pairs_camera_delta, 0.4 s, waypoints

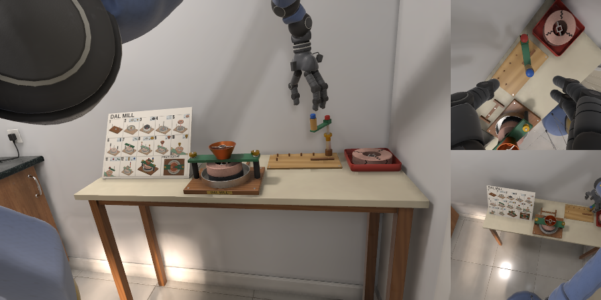R 301 -178 973, 20 91 35, 38 26 -89, 104, tips 0 -64 177, 15 63 178, -15 62 178. Base. Camera 428, -12 -94 -32

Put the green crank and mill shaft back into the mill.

position x=+77 y=-7 z=+43 rotation rx=-1.2 ry=-11.8 rz=-6.7 grip=+1 thumb thumb_x=+0 thumb_y=+0 thumb_z=+0 index index_x=+0 index_y=+0 index_z=+0 middle middle_x=+0 middle_y=+0 middle_z=+0 | base forward=+0 left=+0 turn_left=+0.0
